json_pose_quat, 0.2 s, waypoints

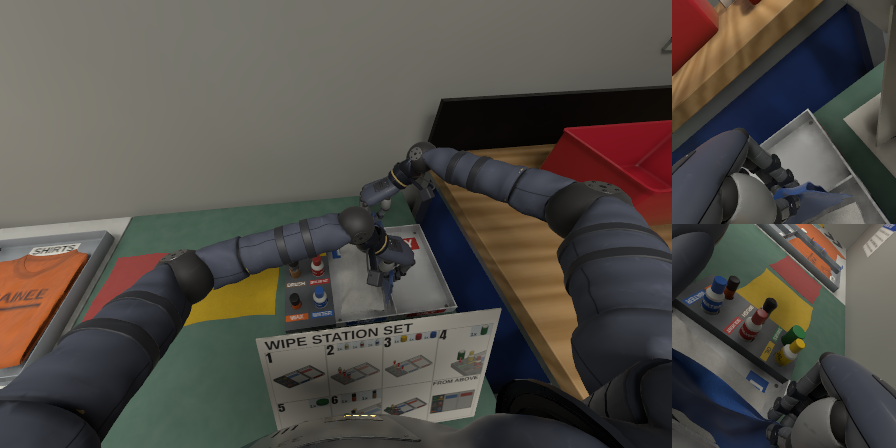R 576 -179 149, 0 1 -100, 1 100 1, 0, tips 15 32 125, 22 47 125, 4 46 125, -13 47 122, -28 49 109. L 394 -190 138, 0 1 -100, 1 100 1, 0, tips 16 -38 124, 22 -52 126, 4 -51 125, -13 -48 122, -27 -49 110. Base. Head -8 50. Camera 127 -11 687, 64 -9 -77, -14 -99 0
{"right": {"position": [0.576, -0.179, 0.149], "rotation": [0.002, -0.003, -1.000, -0.003], "gripper": 0.000, "thumb": [0.015, 0.032, 0.125], "index": [0.022, 0.047, 0.125], "middle": [0.004, 0.046, 0.125], "ring": [-0.013, 0.047, 0.122], "little": [-0.028, 0.049, 0.109]}, "left": {"position": [0.394, -0.190, 0.138], "rotation": [0.001, -0.004, -1.000, -0.004], "gripper": 0.000, "thumb": [0.016, -0.038, 0.124], "index": [0.022, -0.052, 0.126], "middle": [0.004, -0.051, 0.125], "ring": [-0.013, -0.048, 0.122], "little": [-0.027, -0.049, 0.110]}, "base": [0.000, 0.000, 0.000], "head": [-0.137, 0.874]}

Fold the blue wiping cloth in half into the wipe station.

{"right": {"position": [0.577, -0.184, 0.150], "rotation": [0.002, -0.002, -1.000, -0.004], "thumb": [0.016, 0.045, 0.120], "index": [0.021, 0.041, 0.122], "middle": [0.004, 0.043, 0.123], "ring": [-0.013, 0.048, 0.122]}, "left": {"position": [0.394, -0.195, 0.138], "rotation": [-0.001, -0.003, -1.000, -0.009], "thumb": [0.017, -0.049, 0.120], "index": [0.021, -0.043, 0.123], "middle": [0.004, -0.049, 0.124], "ring": [-0.012, -0.047, 0.121], "little": [-0.028, -0.050, 0.110]}, "base": [0.000, 0.000, -0.001], "head": [-0.135, 0.873]}
